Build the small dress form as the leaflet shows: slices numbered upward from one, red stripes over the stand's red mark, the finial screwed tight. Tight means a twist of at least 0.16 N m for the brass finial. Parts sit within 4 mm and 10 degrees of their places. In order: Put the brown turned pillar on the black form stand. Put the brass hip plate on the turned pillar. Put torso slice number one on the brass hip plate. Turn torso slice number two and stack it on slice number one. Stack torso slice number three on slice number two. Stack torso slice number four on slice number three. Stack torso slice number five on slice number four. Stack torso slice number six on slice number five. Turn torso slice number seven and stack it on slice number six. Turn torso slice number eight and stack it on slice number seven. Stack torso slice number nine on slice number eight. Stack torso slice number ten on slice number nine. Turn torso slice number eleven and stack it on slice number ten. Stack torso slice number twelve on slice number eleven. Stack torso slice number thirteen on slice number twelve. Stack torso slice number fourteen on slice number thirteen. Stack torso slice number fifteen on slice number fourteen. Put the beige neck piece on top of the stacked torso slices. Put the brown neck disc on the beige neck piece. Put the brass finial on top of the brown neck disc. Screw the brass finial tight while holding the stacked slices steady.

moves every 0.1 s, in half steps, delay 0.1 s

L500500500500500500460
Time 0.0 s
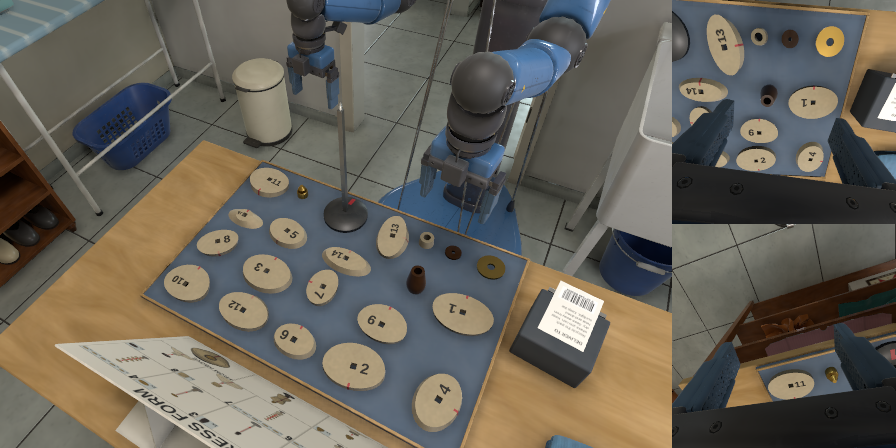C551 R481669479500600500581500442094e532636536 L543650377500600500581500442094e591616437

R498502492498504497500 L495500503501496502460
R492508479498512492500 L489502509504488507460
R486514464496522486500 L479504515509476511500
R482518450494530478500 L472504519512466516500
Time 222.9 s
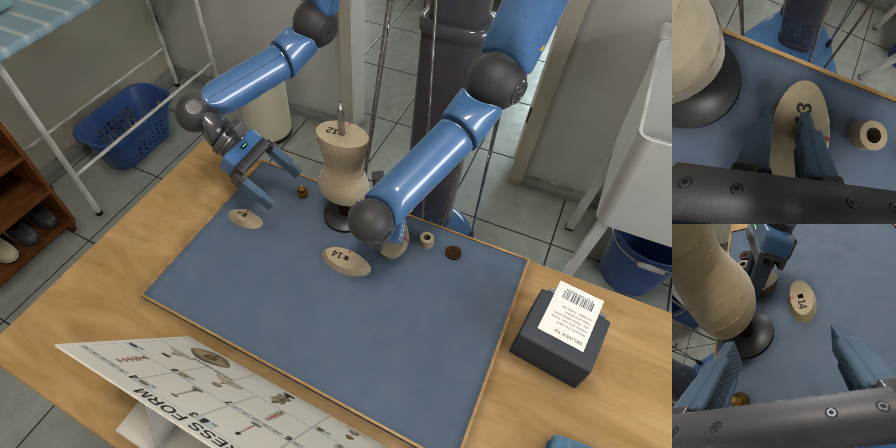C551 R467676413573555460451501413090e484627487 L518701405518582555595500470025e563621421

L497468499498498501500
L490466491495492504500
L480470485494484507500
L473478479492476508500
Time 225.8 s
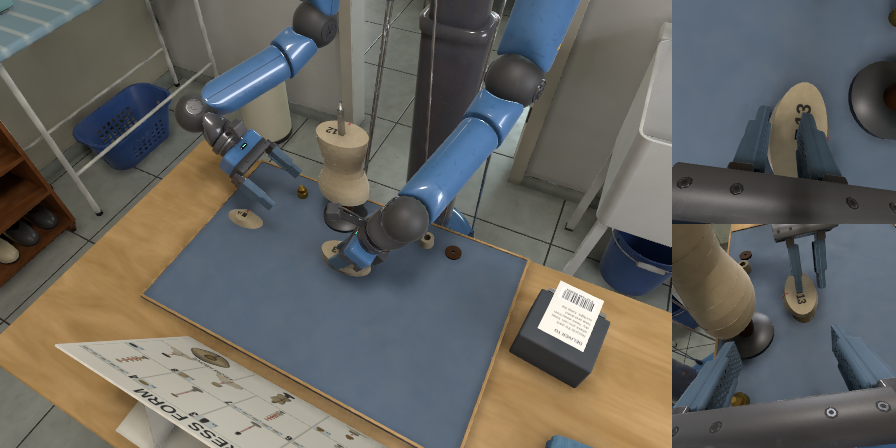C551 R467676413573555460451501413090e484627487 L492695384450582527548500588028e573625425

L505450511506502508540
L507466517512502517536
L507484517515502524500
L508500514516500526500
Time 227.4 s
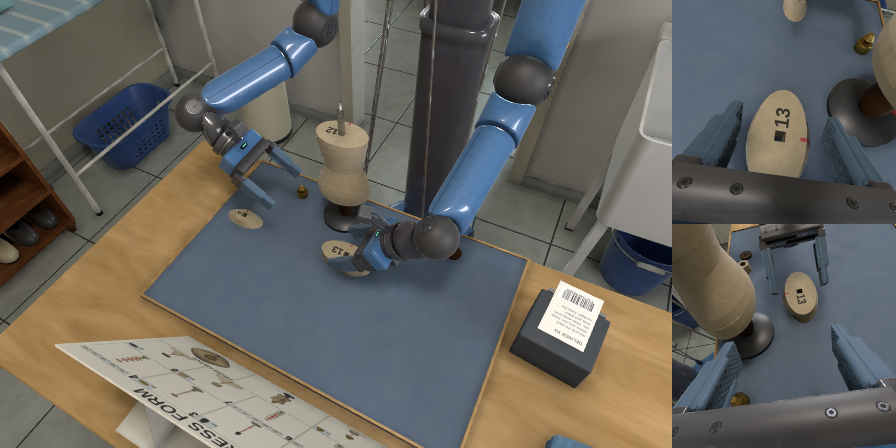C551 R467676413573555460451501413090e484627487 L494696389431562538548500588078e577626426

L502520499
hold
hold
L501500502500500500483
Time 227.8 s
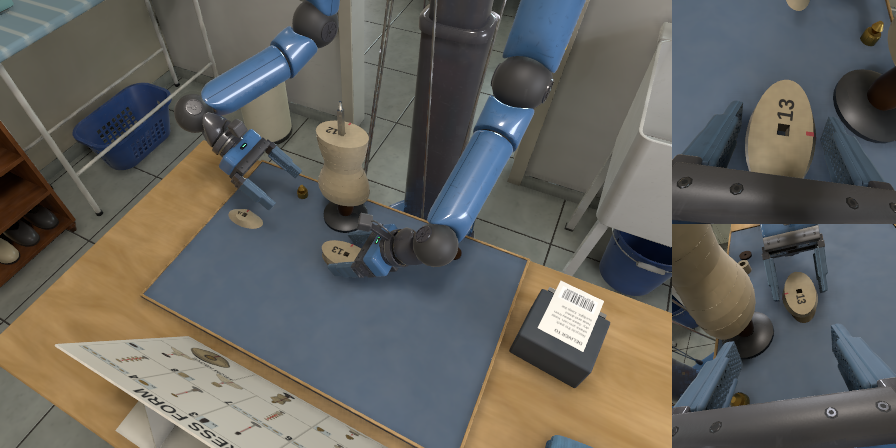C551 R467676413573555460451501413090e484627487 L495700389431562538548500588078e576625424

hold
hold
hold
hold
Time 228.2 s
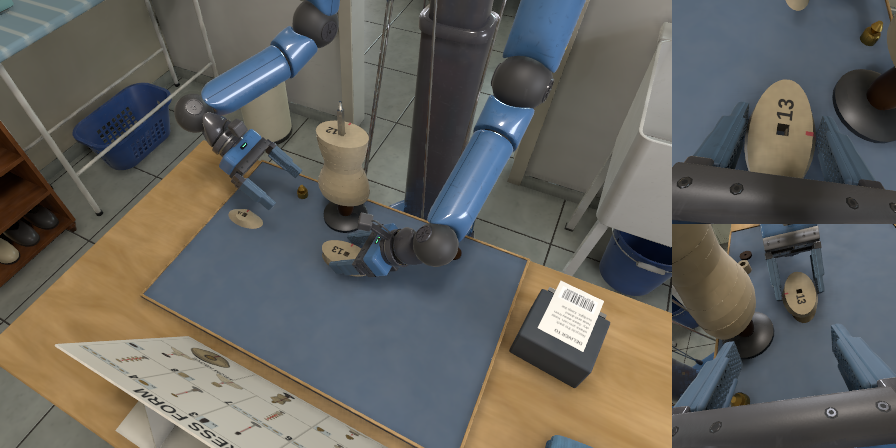C551 R467676413573555460451501413090e484627487 L495700389431562538548500588067e576625424

hold
L500480500500500500492
L498456501500502500500
L494430502503504501500
L490410502506504504500
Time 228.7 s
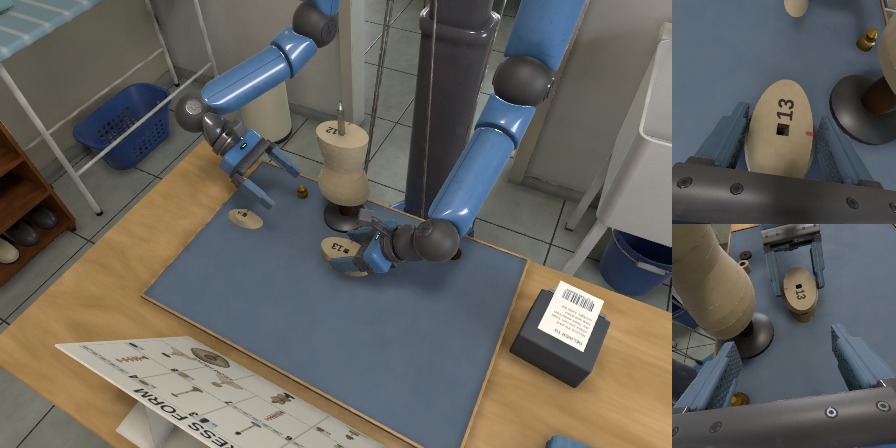C551 R467676413573555460451501413090e484627487 L495695389431562538548500587067e577626426

L490402502505504507500
L490398502505506507500
L492396501504506505500
L494396502502504506500
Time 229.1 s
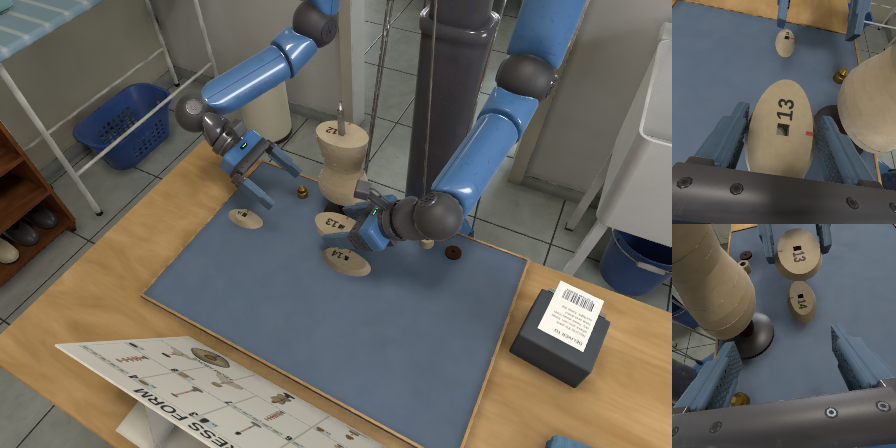C551 R467676413573555460451501413090e484627487 L493675389431559542551499586067e579626429

L496398506502504506500
L500400509502504504500
L502398514499504503500
L503402523496502502500
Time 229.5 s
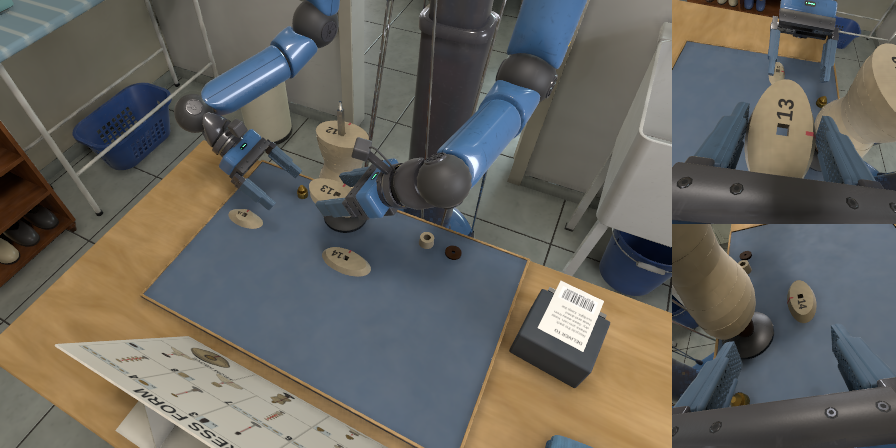C551 R467676413573555460451501413090e484627487 L492652390430556544553500585067e579627429

L503406532
L505410541497498499500
L506422559497496499500
L505438572498496496500
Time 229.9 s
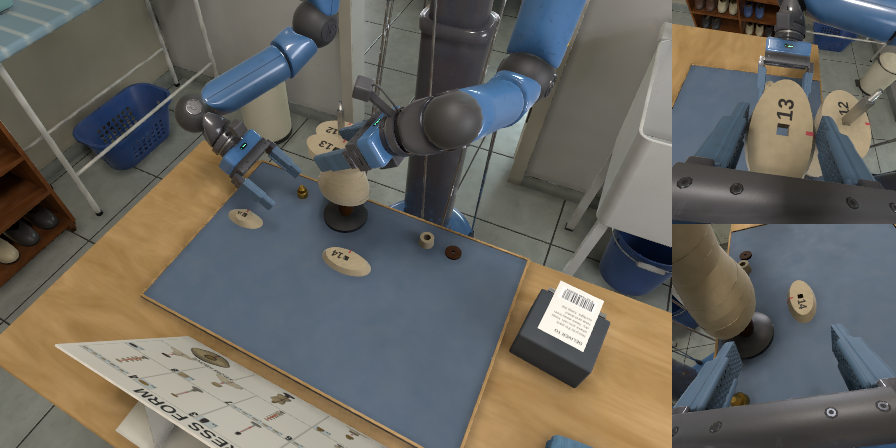C551 R467676413573555460451501413090e484627487 L493631397430558542553502585067e579627431

L505460583499494494500
L507480586501494493500
L507500567502496495500
L504514540501498497500
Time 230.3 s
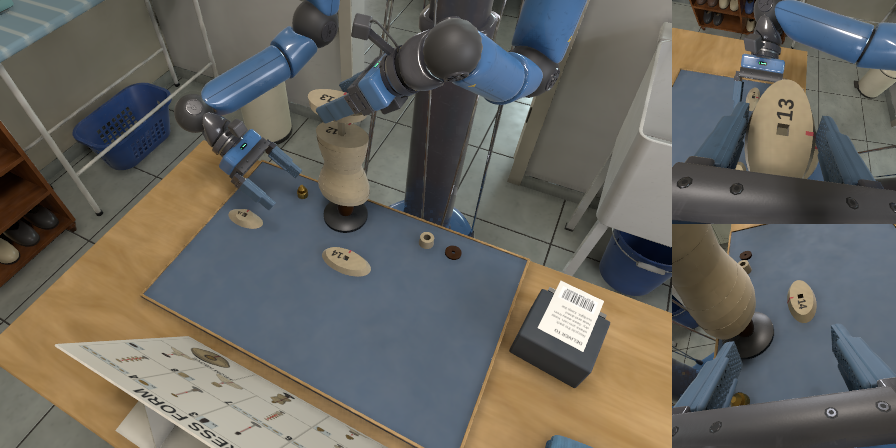C551 R467676413573555460451501413090e484627487 L494622414431561538549501587067e584628439

L503512516
L502504504
hold
hold
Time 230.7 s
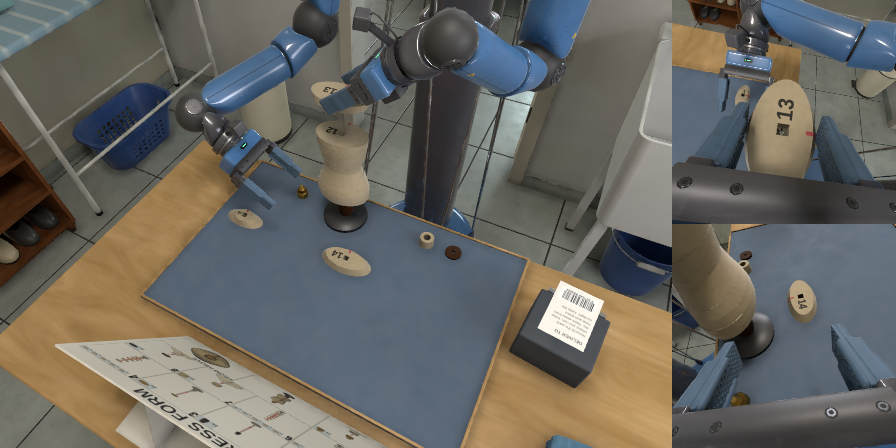C551 R467676413573555460451501413090e484627487 L495624420431562538548500588067e587628442

L499506503
L497514503501498502500
L499522503
L501528502
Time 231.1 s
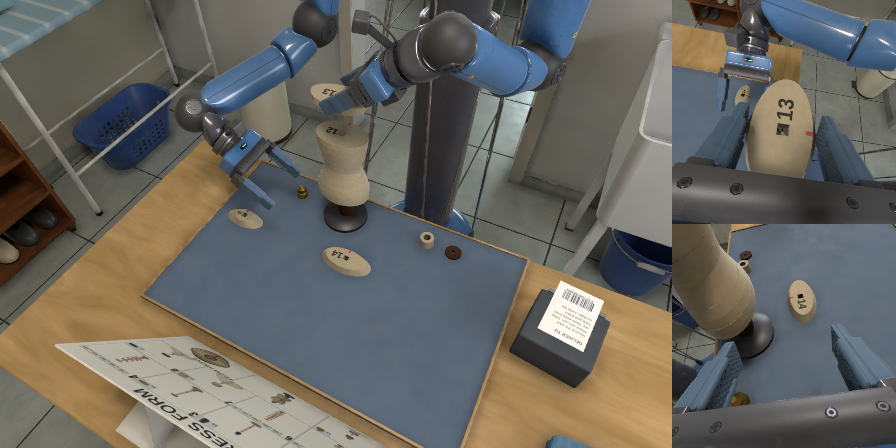C551 R467676413573555460451501413090e484627487 L494626420431561538548500588067e588628443

L500532500
L500536500
L502546499
L500554500
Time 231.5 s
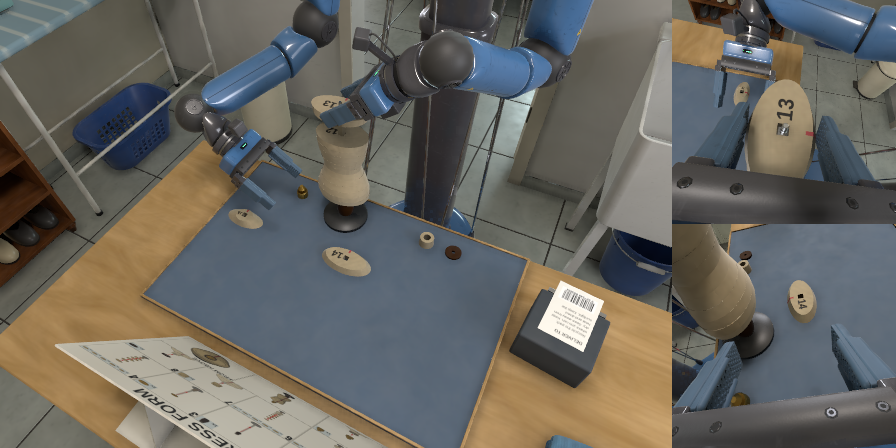C551 R467676413573555460451501413090e484627487 L494633420431561538548500588067e591628445

L500544500
L502528499500500500514
L502514499
hold
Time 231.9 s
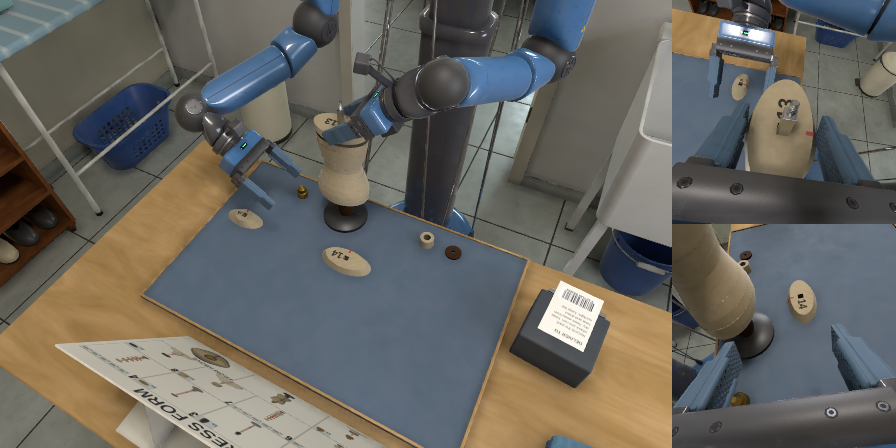C551 R467676413573555460451501413090e484627487 L495642420431561538548500588067e594628447

hold
hold
hold
hold
hold
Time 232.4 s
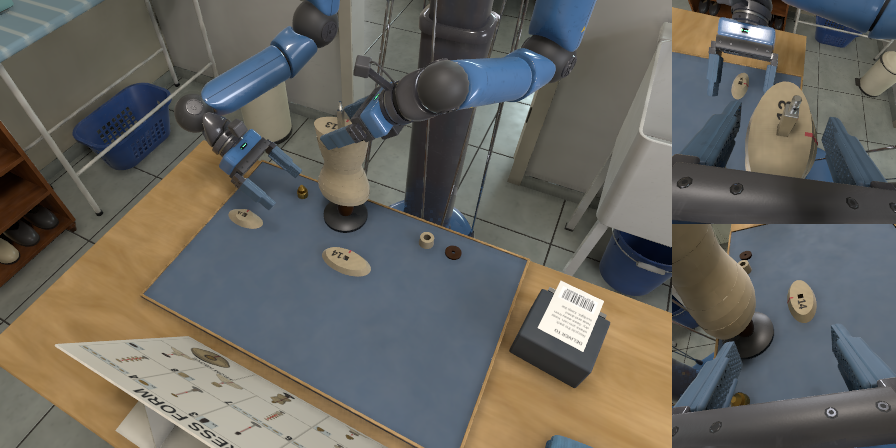C551 R467676413573555460451501413090e484627487 L495643420431561538548500588081e594628448

L514486492
L531474482
L546470476497502499500
L552474473497504499500
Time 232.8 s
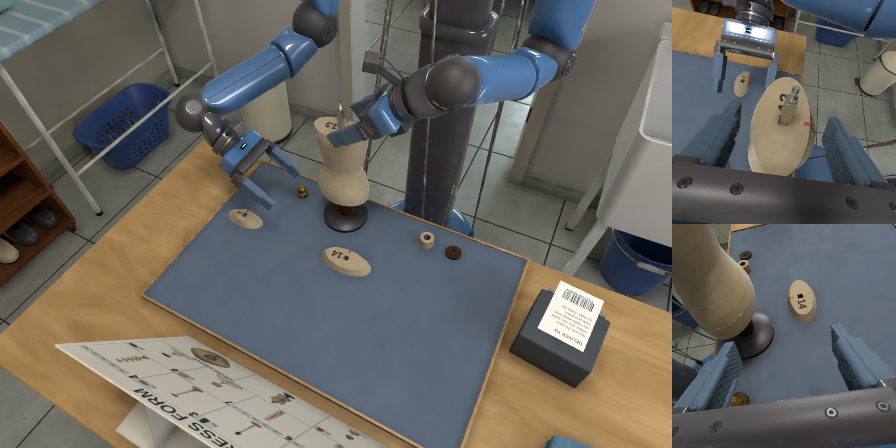C551 R467676413573555460451501413090e484627487 L499639417431561538548500588081e594628448

L551498463498508501500
L547528452498512501468
L530556443500510500500
L511576439504506498500
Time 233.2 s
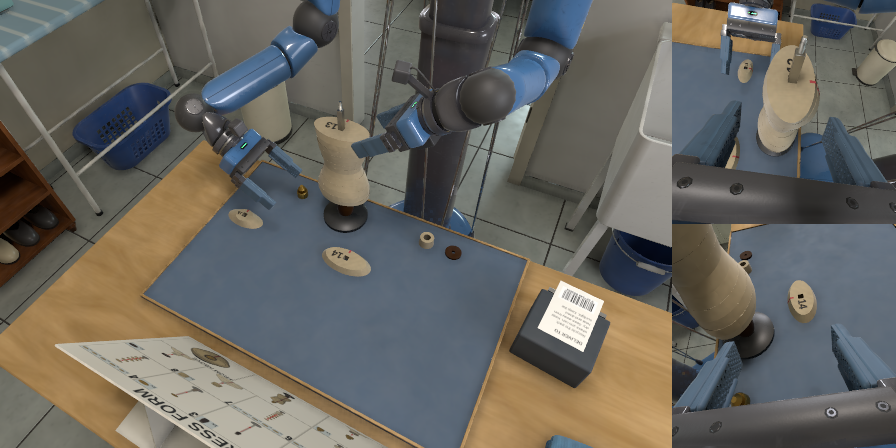C551 R467676413573555460451500413090e484627487 L510641408433561541553502585081e592628448

L495584439506502499500
L484586444506498498500
L476588449506496498500
L470588456505494496500
